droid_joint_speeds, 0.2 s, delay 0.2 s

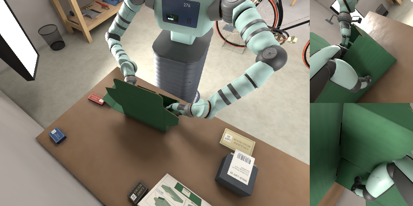R joints 26 39 -46 107 9 -34 -22, 517 -102 44, 89 -10 -44, 10 99 -3, 0, tips 15 28 91, 17 39 90, 5 39 51. L joints 77 56 -103 87 -23 36 60, 469 130 30, 7 -26 -96, 6 96 -26, 23, tips 13 -28 103, 18 -64 105, 3 -64 105. Torso joints 247. Base. Camera 878 252 761, -49 -27 -83, -42 90 -5

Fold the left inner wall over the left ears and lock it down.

[0.00, 0.00, 0.00, 0.00, 0.00, 0.00, 0.00, 0.99, 0.000, 0.000, 0.000, 0.000, 0.000, 0.000, 0.000, 0.000, 0.000, 0.26, -0.08, -0.29, 0.09, -0.08, -0.25, 0.35, 0.96, 0.000, -0.020, -0.010, 0.001, 0.021, -0.007, -0.001, 0.020, -0.006, 0.000, 0.000, 0.000, 0.00]
